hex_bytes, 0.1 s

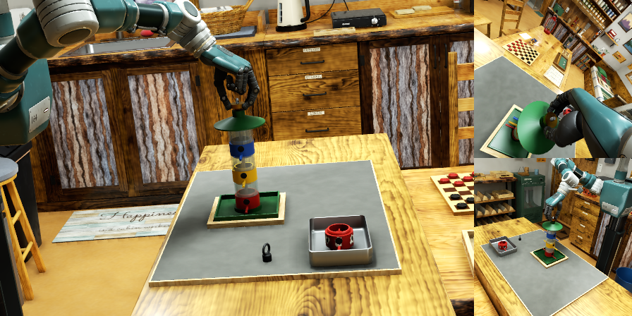R -37 372 1604, -1 100 0, 99 1 -12, 23, tips 14 27 124, 24 66 125, 6 65 125, -9 40 58, -21 40 53. Base. Camera 644, -3 30 95, 99 10 0

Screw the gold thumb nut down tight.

800800800800808AA1E887FB7EB80880680E8018008148077FA80A7F3800800800800800800
